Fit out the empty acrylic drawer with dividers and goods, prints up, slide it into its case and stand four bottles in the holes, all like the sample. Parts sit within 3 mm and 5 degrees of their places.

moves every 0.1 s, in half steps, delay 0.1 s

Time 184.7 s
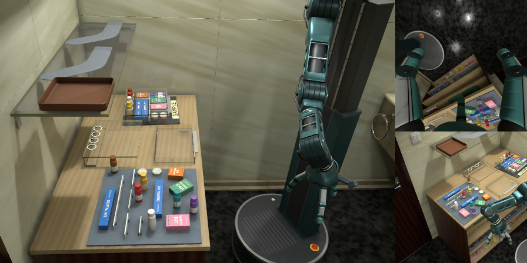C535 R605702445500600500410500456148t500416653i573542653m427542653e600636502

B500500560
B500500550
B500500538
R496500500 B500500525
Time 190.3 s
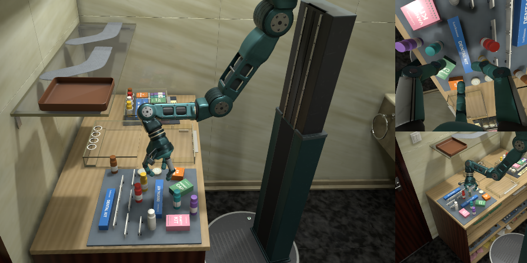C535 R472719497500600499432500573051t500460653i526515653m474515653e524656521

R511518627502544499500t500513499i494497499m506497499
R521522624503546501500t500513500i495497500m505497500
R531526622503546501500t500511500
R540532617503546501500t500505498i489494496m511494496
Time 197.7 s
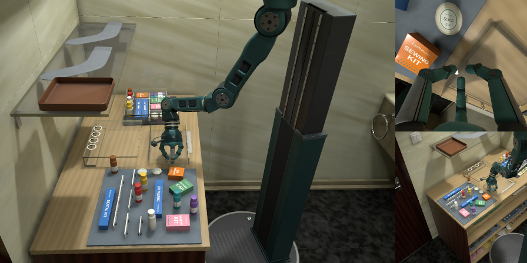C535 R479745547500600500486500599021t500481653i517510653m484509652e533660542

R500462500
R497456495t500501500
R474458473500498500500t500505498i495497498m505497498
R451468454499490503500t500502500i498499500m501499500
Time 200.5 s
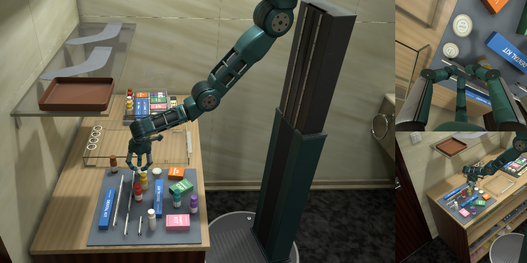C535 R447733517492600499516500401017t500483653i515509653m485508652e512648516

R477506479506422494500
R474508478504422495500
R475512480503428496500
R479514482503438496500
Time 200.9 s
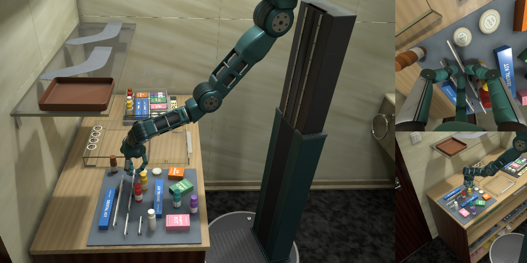C535 R442735513496600500567502426017t500483653i515509653m485508652e513648516

R486514487502456495500
R492512493500472496500
hold
R499502498500496500500
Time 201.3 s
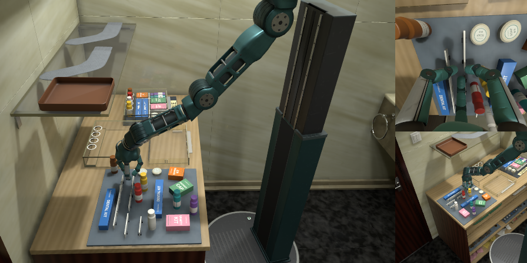C535 R439738510500600500588500453017t500483653i515509653m485508652e509645516

hold
hold
hold
hold
Re511518503
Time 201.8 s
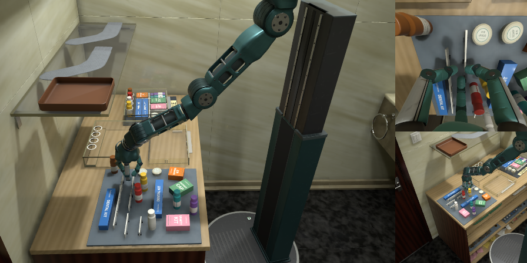C535 R439738510500600500589500455017t500483653i515509653m485508652e508645516

Re519532505
R501498502e522542506
Re521542504
Re519546505
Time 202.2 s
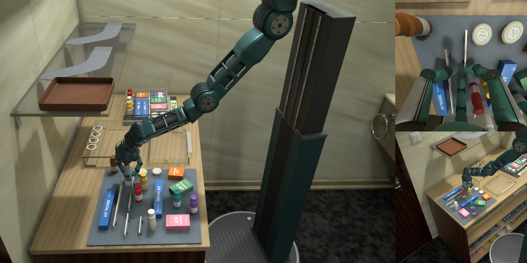C535 R439738510500600500589500455017t500483653i515509653m485508652e512650516

Re518550504
Re516552505
Re514552504
Re511550503
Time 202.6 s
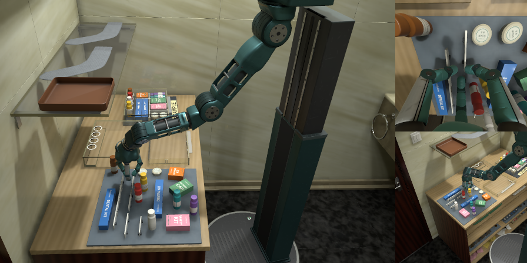C535 R439738510500600500589500455017t500483653i515509653m485508652e516660518

Re508548502
Re505546502
Re504544500
Re503544501
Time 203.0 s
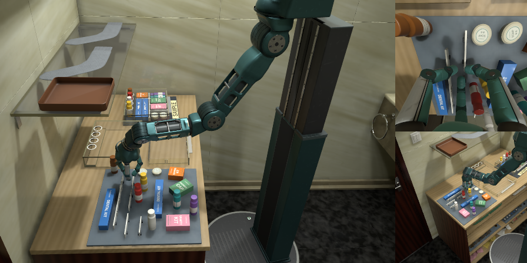C535 R439738510499600500589500455017t500483653i515509653m485508652e518671518

Re500544500
Re500544500
Re497538499
R500502500e497530499
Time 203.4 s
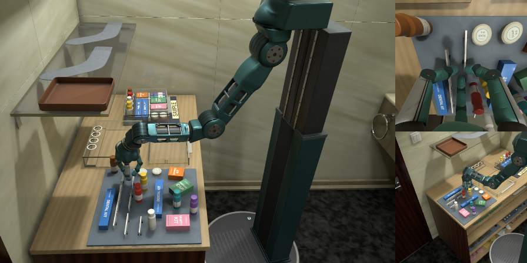C535 R439738510499600500589501455017t500483653i515509653m485508652e518680518

Re497522499
Re497516499
hold
hold
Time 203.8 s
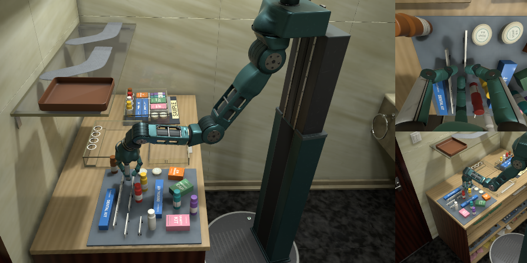C535 R439738510500600500589500455017t500483653i515509653m485508652e518685518

hold
hold
R492498498500514500500
R482496496500530500500
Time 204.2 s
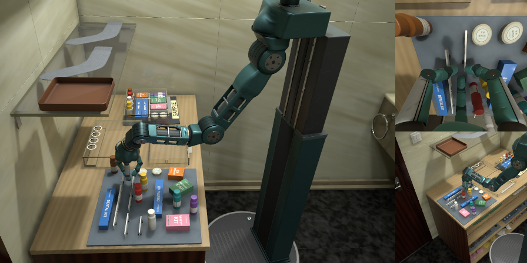C535 R439738510500600500589500454017t500483653i515509653m485508652e518685518

R470496496500546500500
R465500494500556500500
R468500495500552500500
R475502496500540500500
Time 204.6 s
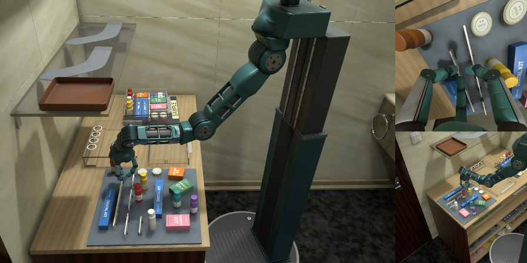C535 R432737509500600500568500427017t500483653i515509653m485508652e509678515

R483502498500528500500
R490504499500516500500
R496502500500508500500
hold
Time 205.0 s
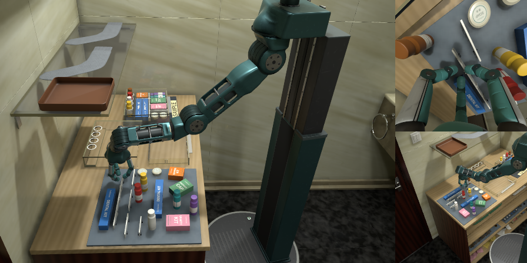C535 R429738508500600500554500416017t500483653i515509653m485508652e501670512

R500500500
hold
R500504500
R497516499500498500500
R496530497
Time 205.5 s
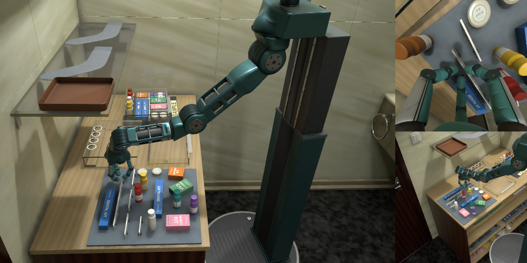C535 R429739508500600500554500416017t500483653i515509653m485508652e501669512

R496536497500498500500e486488496
R497536499
R498528501
R500518500
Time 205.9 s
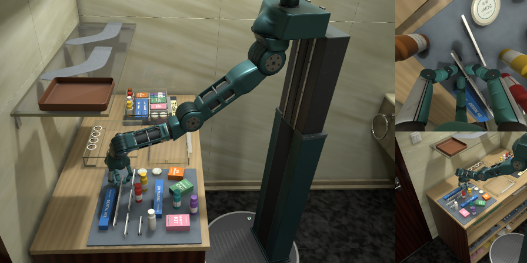C535 R428746508500600500554500416017t500483653i515509653m485508652e498666511

hold
R500502500
hold
Rt500505500i496497500m504497500
hold
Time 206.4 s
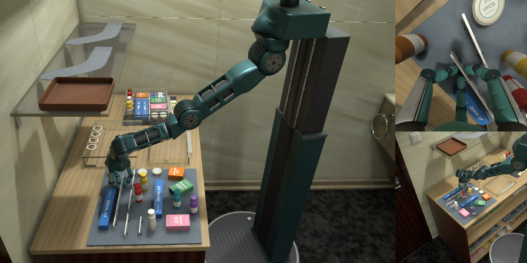C535 R428747508500600500555500416017t500483653i515509653m485508653e496664510

Rt500506500i495497500m505497500
Rt500506500i499500500m505497500
Rt500505500i500500499m505497500
Rt500506500m505497500
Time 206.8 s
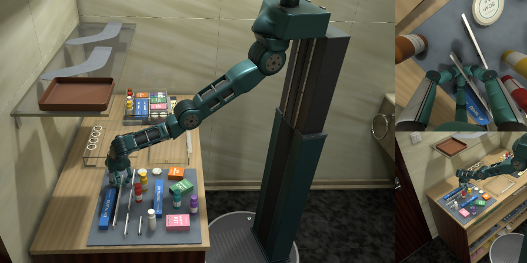C535 R429747508500600500554500416006t500491653i512507653m491505653e496664510

Rt500505497i492495496m506497496
Rt500514491i480489488m517490487
Rt500522485i471483479m527485477
Rt500524484i469482476m529483475
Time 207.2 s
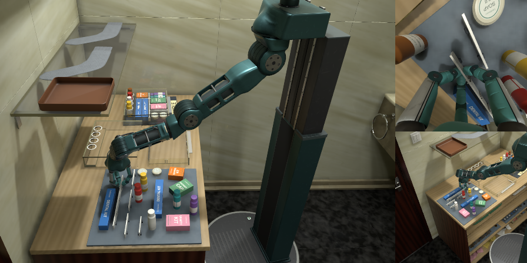C535 R429747508500600500554500416000t500494652i511506652m494504652e496664510

Rt500523484
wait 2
R497490499
R498474501
R500452504
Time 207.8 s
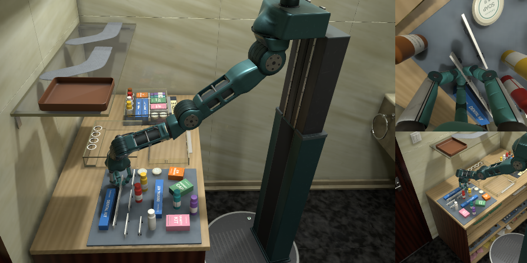C535 R429747508500600500554500416000t500494652i510506652m494503651e497664510

R506436510
R515424526
R523424546
R534434573
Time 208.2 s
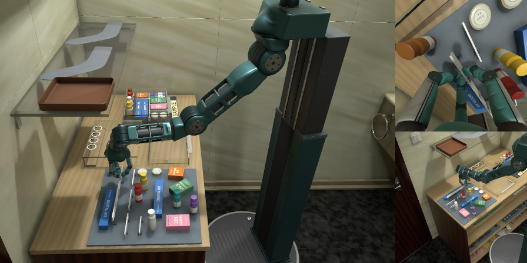C535 R429734510500600500555500416000t500494652i510506652m494503651e503672513

R541448594
R548464611
R551478616
R553490617
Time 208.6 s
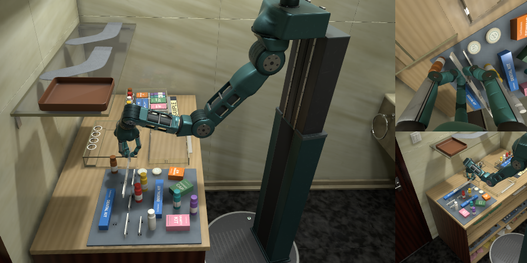C535 R437723529500600500555500416000t500494652i510506652m494503651e511681523

R551498616
R551500616
R552500618
R552500618500502500500
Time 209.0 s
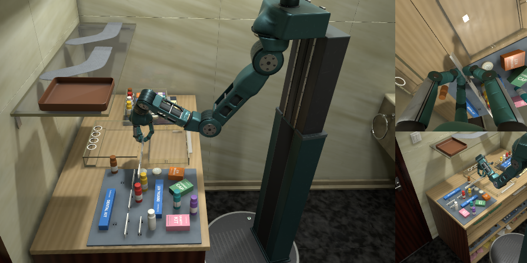C535 R448722553500600500555500416000t500494652i510506652m494503651e519688534

R553502617
R552506615
R551510613
R549524613
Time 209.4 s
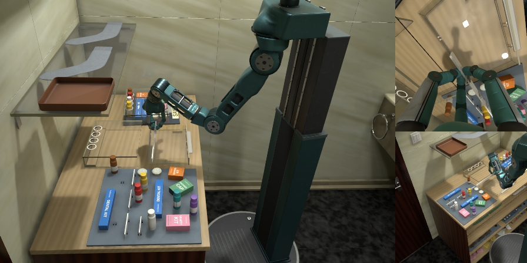C535 R459722578500600499554500416000t500494652i510506652m494503651e526690543

R547538605
R537552580
R523556549
R510546522
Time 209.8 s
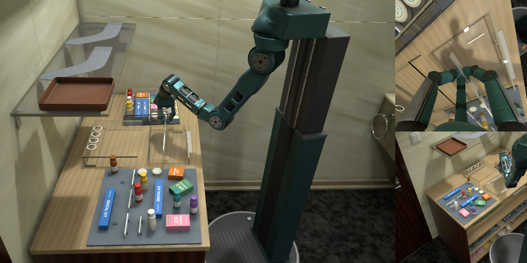C535 R468730599500600499554499416000t500494652i510506652m494503651e531691551

R502528508
R500514500
hold
hold
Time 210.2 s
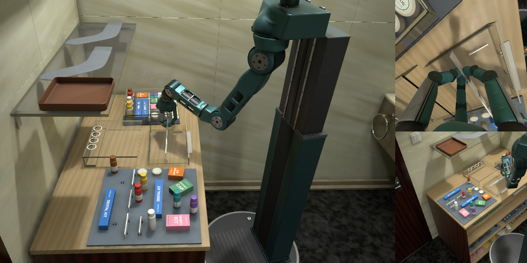C535 R470737602500600499554500416000t500494652i510506652m494503651e533692551

hold
R497502499
R495504498496496500500
R492506498493494499500
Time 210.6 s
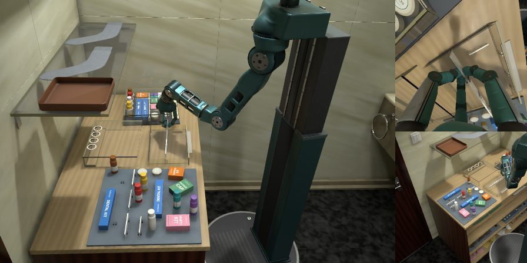C535 R469737602500600499554500416000t500494652i510506652m494503651e533692551

R492506498490496499500
R495508498
R497510499
R500510500
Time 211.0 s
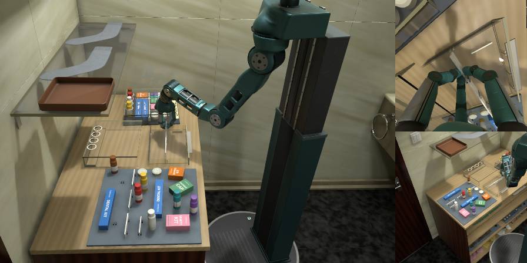C535 R468739602500600494556495417000t500494652i510506652m494503651e531690553

R501510502
R501510502
R501512502
R500512500503500501500
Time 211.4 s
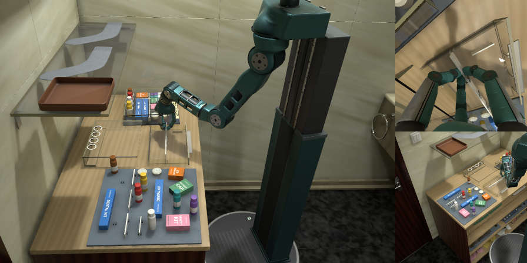C535 R468741602500600494556495417000t500494652i510506652m494503651e531690553

R500512500
R501510497504498500500
R501510497504500500500
R499510498504500500500
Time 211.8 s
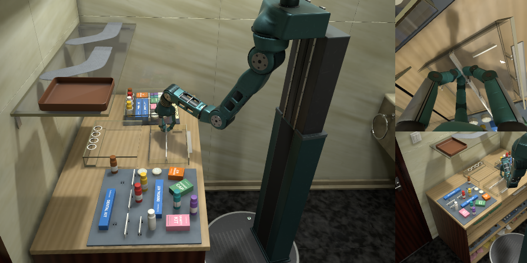C535 R468743602500600497557497418000t500494652i510506652m494503651e532691552

R500512500503500501500
R500512500
R500512500
R500510500
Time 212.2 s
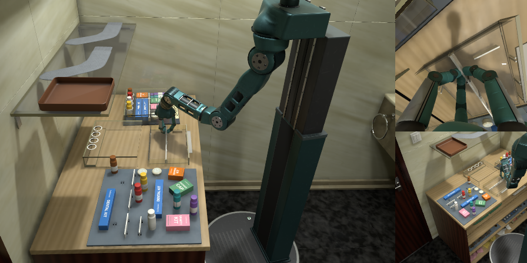C535 R468746602500600499557499418000t500494652i510506652m494503651e532692551

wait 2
Rt500521486i473484479m526485478
Rt500510495i487492493m513493492
Rt500499500i500500501m500500501
Ri501500500m499500500
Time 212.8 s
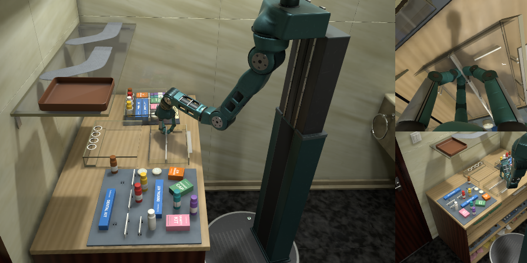C535 R468747602500600499557499418000t500494652i511506652m494503652e533692551

Rt500499499i501500499m499501499
Rt500499499i501501499m498501499
Rt500497499i502501499m497502499
Rt500492500i504502499m495503500
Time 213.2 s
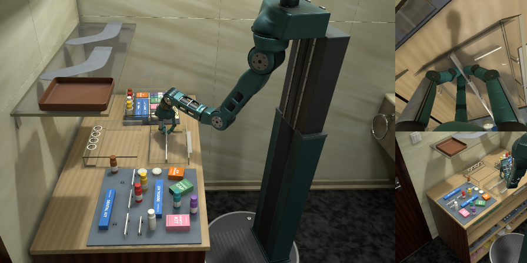C535 R468747602500600498557499418006t500491651i513507652m492505652e532692551

Rt500491501i504502500m495503501
Rt500495501i502501501
R500500500t500499501i499499501
hold
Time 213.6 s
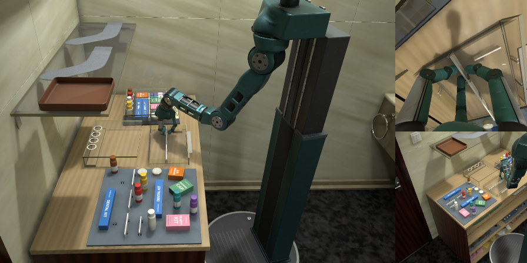C535 R468747602500600498557499418017t500483652i516509652m487507652e533692551

Rt500501500i498499500
hold
hold
R500488500
R500474500t500497500i502501500m497502500
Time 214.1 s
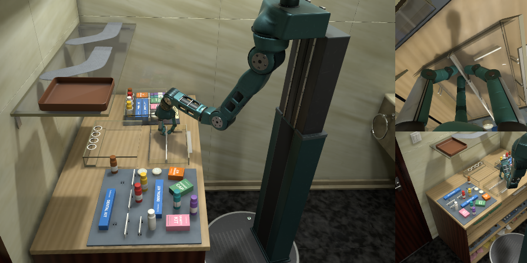C535 R468747602500600498557499418015t500484652i514508652m487508652e533692551

R499446494
R497424483i502501500
R492412456500494500500
R487418427500488500500
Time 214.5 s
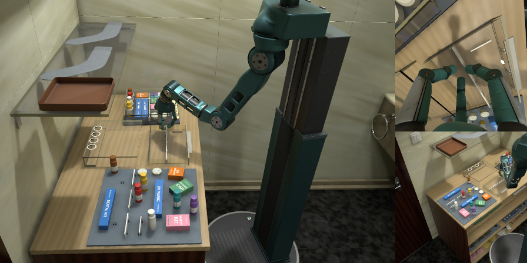C535 R468735600500600499557499418021t500481652i516509652m484509652e532691551

R484446397499484498500
R480476378499480498500
R479494372499478498500
R478498370500476500500
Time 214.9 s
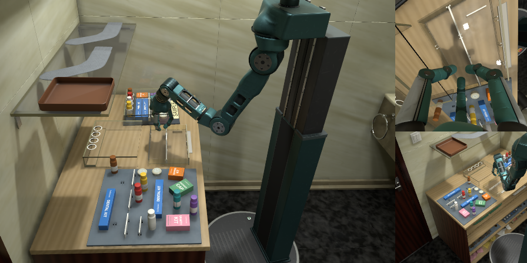C535 R464725578500600499567500426021t500481652i516509652m484509652e532693544

R479500372498476501500
R479502372498474501500
R478500373498474501500
R478500370500472500500
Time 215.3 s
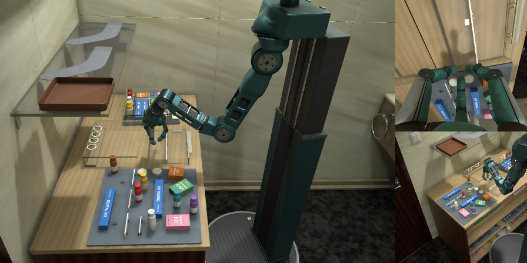C535 R460725551500600500579500439021t500481652i516509652m484509652e534695534

R478500370499472498500
R479500372499472498500
R478500373498472501500
R478500373498472501500
